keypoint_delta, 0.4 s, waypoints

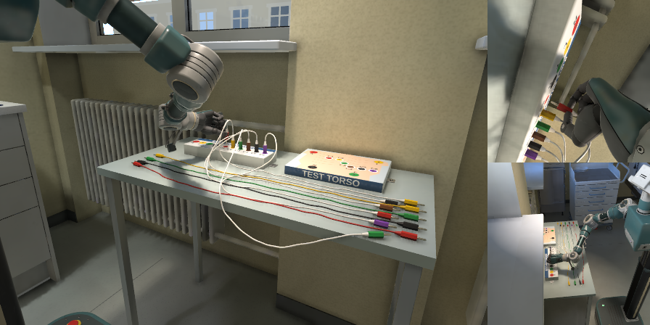R -49 251 1048, 95 32 2, -2 0 100, 0, tips 18 36 105, 19 57 108, 6 45 63, -10 43 56, -22 41 51. Base. Camera 338, 0 32 95, 100 -1 0

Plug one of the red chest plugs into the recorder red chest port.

R492517501506481504506482495t503517490i503484490m500500500r500500500l501500500 B500500500
